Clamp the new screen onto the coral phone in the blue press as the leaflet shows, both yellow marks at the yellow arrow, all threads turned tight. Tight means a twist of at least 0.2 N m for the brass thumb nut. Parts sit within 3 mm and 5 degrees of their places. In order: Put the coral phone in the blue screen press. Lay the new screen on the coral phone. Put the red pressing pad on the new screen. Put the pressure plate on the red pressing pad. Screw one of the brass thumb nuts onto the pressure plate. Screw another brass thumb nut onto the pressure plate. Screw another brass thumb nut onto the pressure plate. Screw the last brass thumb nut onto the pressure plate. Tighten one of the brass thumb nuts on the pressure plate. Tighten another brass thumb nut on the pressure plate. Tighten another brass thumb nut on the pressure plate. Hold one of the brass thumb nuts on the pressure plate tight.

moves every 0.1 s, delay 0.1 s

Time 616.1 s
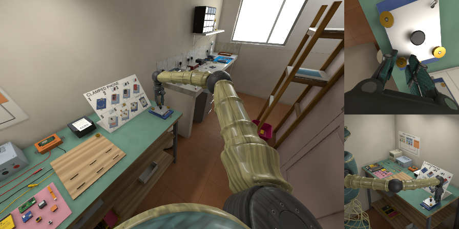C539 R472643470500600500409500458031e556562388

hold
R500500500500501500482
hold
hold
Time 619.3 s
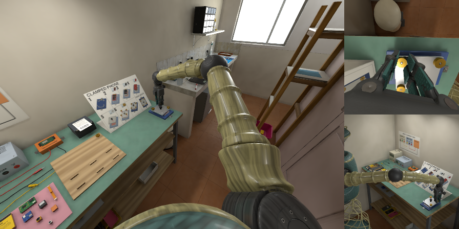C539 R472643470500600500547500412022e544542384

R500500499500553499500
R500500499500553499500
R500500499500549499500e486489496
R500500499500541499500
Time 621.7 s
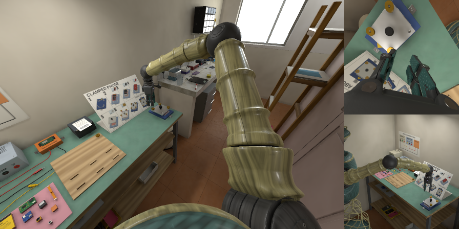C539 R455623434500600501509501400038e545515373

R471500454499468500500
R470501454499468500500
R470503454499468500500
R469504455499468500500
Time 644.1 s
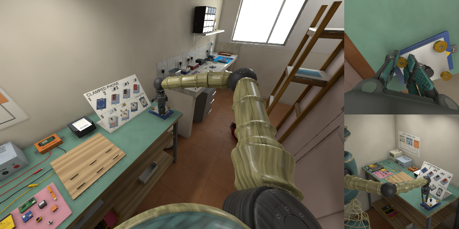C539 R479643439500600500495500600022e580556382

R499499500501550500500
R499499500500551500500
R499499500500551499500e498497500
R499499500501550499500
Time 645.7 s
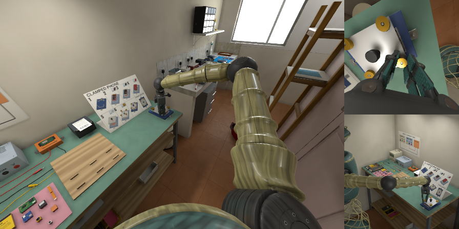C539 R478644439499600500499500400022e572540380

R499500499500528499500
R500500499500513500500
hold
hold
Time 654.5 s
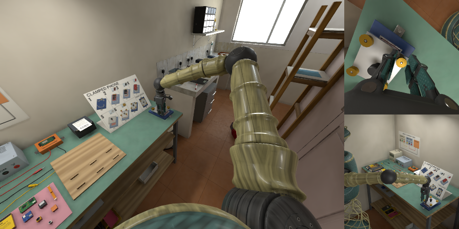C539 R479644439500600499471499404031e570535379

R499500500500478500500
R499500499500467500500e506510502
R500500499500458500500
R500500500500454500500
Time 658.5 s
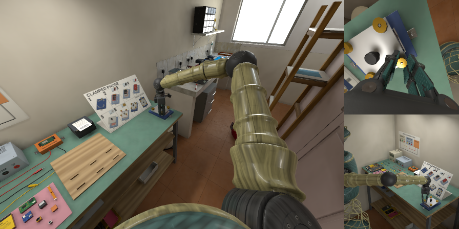C539 R479644439500600500502500400022e571538380

R499499500500522500500
R499499500500514500500
hold
hold
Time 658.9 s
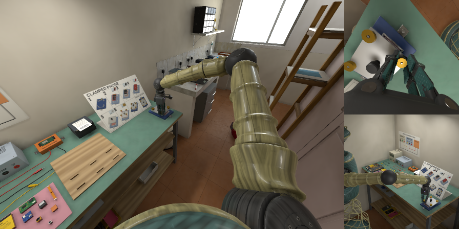C539 R479644439500600499482499402022e570536380

hold
R499499499500503500500
R499499499500506500500
R499499499500507501500
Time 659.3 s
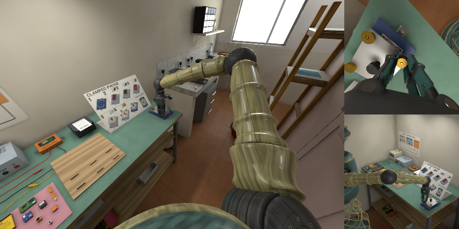C539 R479644439500600500479500402022e569536380

R499499499500507501500
hold
hold
R500498499500501500510
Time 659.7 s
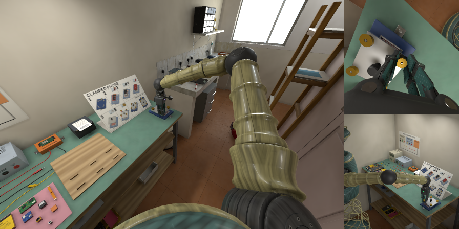C539 R478644439500600500472500404022e570536379

R499498499500501500509
Re501503501
R500500500
R501501500500498500500
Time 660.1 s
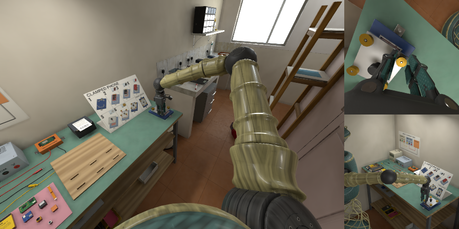C539 R478644439500600500471500404031e570536380

R500500500500487500500
R499499499500474500500
R499499499500462500500
R500500499500454500500
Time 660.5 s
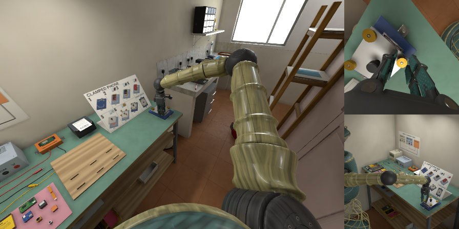C539 R478644439500600500499500400031e572539380

R500500500500451500500
R500500500500451500500
R500499500500450500500
R500499499500450500500
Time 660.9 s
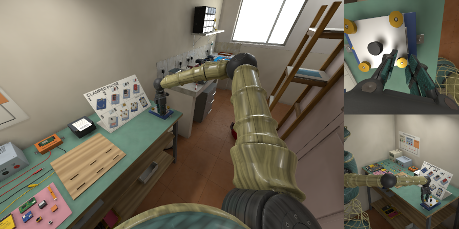C539 R479644439500600500567500426031e574543381

R500500499500450500500
R499500500500452500500e504511502
R499499500500458500500
R500499499500468500500
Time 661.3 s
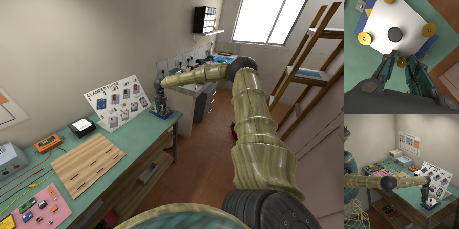C539 R478644439500600500600500498031e576547381

R500499499500483500500
R499499499500495500500
hold
R500500500500500500482
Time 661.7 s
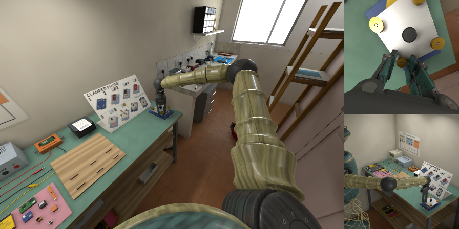C539 R478644439500600500599500514031e576547381

hold
hold
hold
R499499499500501500500
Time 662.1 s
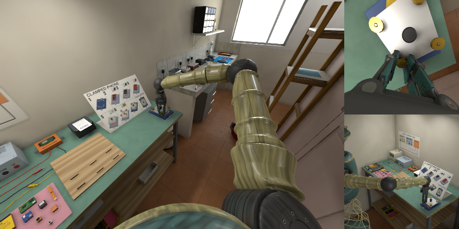C539 R479644439500600500599500514022e576547381

R499499499500506500500
R499499499500511500500
R499499500500513500500
R499499500500513500500
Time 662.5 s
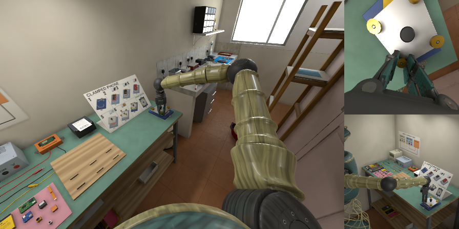C539 R479644439500600500600500501022e576547381

R499499500500508500500
hold
hold
R499499500500501500511
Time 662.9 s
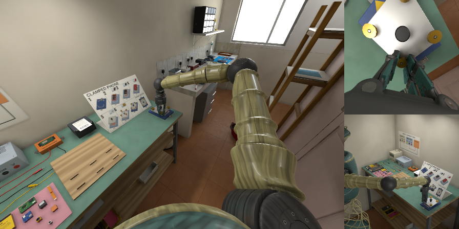C539 R479644439500600500600500495022e576546381

hold
hold
hold
R500495499
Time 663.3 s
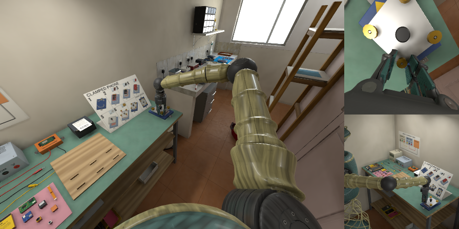C539 R478644439500600500600500494033e576546381

R500487499
R498480500500495499500
R496476502500487499500
R490476506500476500503
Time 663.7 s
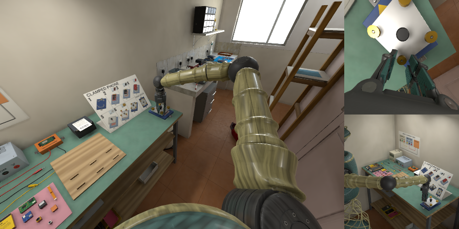C539 R478638440500600500600500500033e576543381

R483480511500464500500
R478488515500457500500
R474495517500455500500
R474503517500453500500
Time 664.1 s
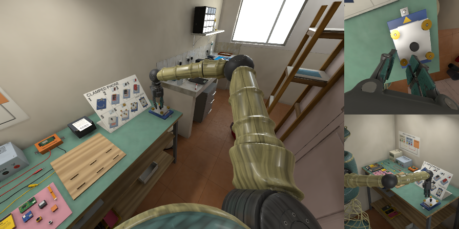C539 R469630446500600500579500561036e567545383

R476512516500452500500
R480519513500455501500
R487523509501461501500
R494522504501471500500
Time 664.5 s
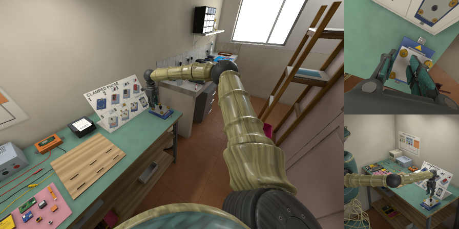C539 R461636452500600499530501595036e557552386

R498519501501485500500
R499513499500495500500
R500505499
hold
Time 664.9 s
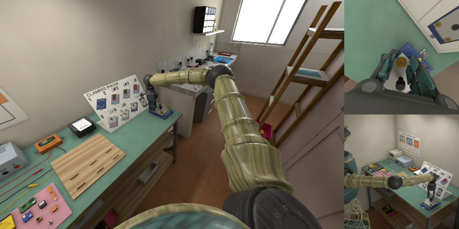C539 R460644452501600500509500600036e555555387

hold
hold
R501500500
R501500500500500500477
hold
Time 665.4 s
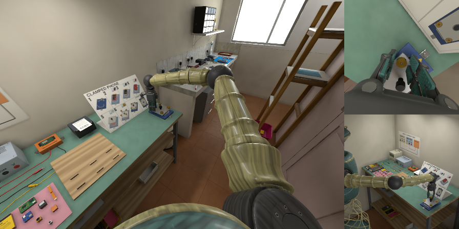C539 R460644452500600500510500600036e556555387

hold
R500499500
R500499500501501500500
R500499500501508500500e502502500
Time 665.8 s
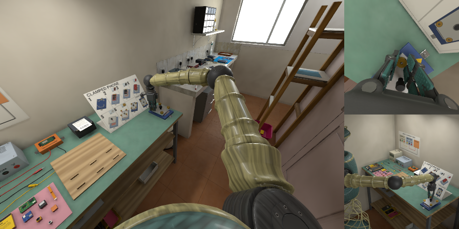C539 R460644452500600500510500600022e556555387

R500499500500516500500
R500499500500523500500
R500499500501529500500
R500499500501531500500
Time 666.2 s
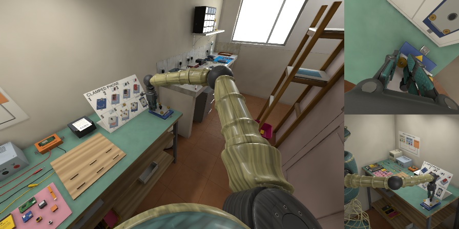C539 R460644452500600500537500593022e556555387

R501499500501531500500
R501499500501531500500
R501499500501531499500
R501499500501531499500
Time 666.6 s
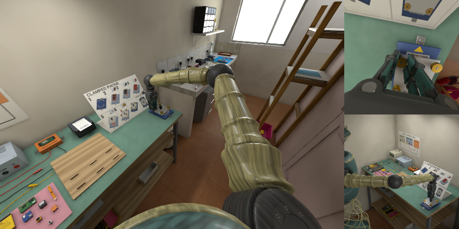C539 R460644452500600500575500566022e555553386

R500499500501530499500
R501499500501530499500
R501499500501531499500
R501499500501531499500
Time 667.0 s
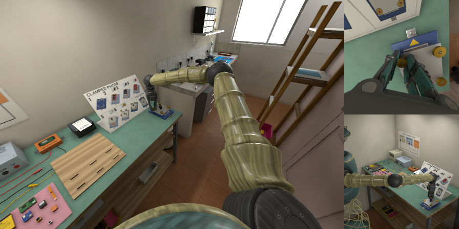C539 R460644452500600500597500525022e554551386

R501499500501531499500
R501499500501530499500
R501499500501530498500
R501499500501531498500
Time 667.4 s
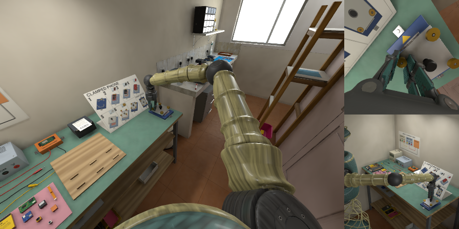C539 R460644452500600500598500478022e552548386

R501499500500531499500
R501499500500531499500
R501499500500531499500
R501499500500531499500
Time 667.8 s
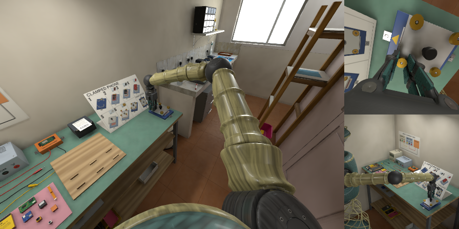C539 R460644452500600500573500431022e551546385

R501499500500530499500
R501499500500526499500
R501499500500520499500
R501499500500511499500
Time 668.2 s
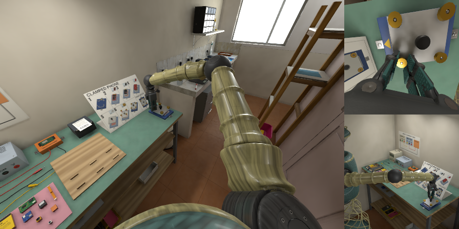C539 R460644452500600500542499409022e549543385

R501499500500505499500
hold
hold
R501499500500503499500
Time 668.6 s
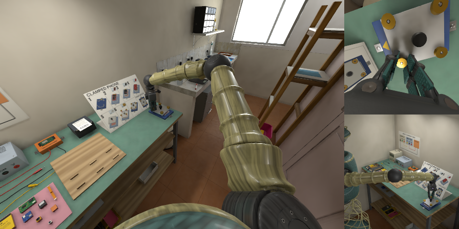C539 R460644452500600500538499408022e549543385

R501499500500506499500
R501499500500507499500
R501499500500507499500
hold
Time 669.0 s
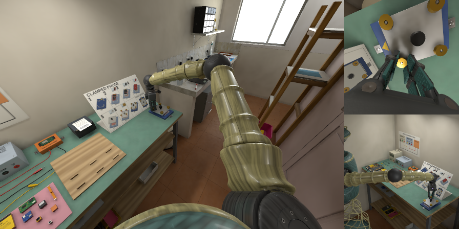C539 R460644452501600499531499405022e548543384

hold
R500499499500500500500
hold
hold
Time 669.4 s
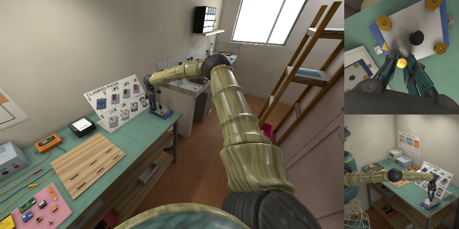C539 R460644452501600499530499404022e548543384

hold
R500499500500499500511
hold
hold
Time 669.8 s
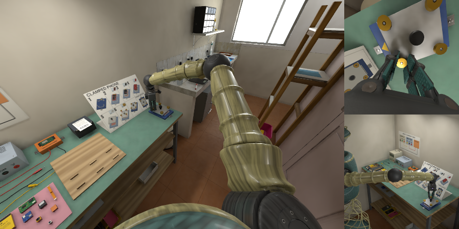C539 R460643453501600499530499405033e548543384

R500500499
hold
R500492499500501499500
R500483500
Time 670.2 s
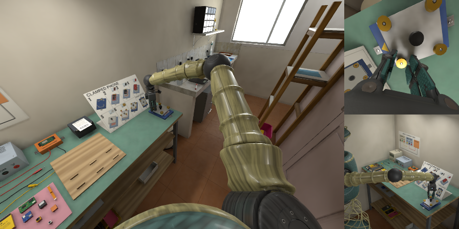C539 R460642452501600499530499404033e548542384

R503477500500493500500
R508475500500482500503
R516478502500470500500
R524484504500460500500
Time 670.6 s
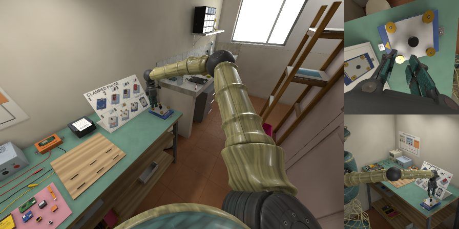C539 R464632453501600500553499415036e554539383

R529490505499455500500
R531494505499453500500
R530500504499453500500
R530502505500453500500
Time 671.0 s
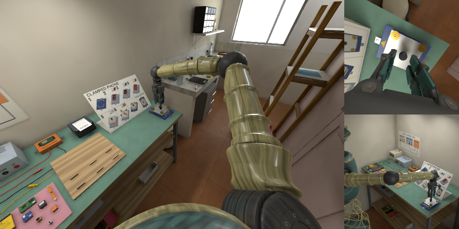C539 R479630455501600500598499480036e567541382

R529507505500452500500
R527512504499452500500
R522517503499456500500
R515522502500461500500
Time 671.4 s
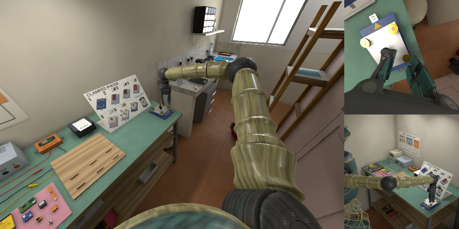C539 R489635457501600500592499540036e577547381

R508522501500472501500
R503518500500486500500
R500511499500495500500
R499504499
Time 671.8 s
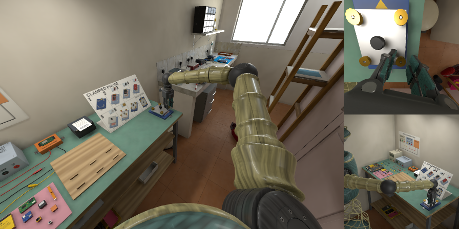C539 R491643457500600500577500564036e579552382

hold
hold
hold
R499499498500500500477
hold
